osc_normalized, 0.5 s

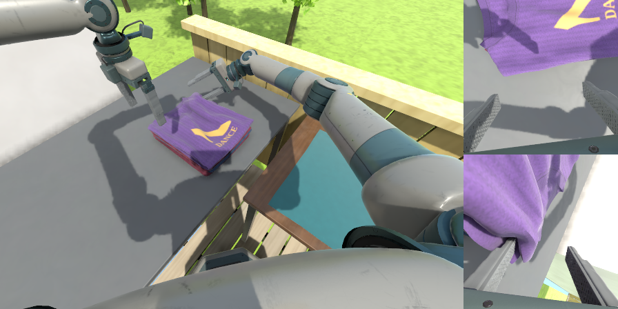R 830 -13 913, 20 84 -50, 11 49 87, 79. L 599 150 1033, 0 0 -100, -75 -66 0, 128. Base. Head -12 55. Camera 124 -15 1419, 56 -12 -82, -21 -98 0

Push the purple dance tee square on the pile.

[-0.008, 0.012, 0.000, 0.000, 0.000, 0.000, -0.23, 0.000, 0.000, 0.000, 0.000, 0.000, 0.000, -1.00, 0.000, 0.000, 0.000, 0.000, 0.000]
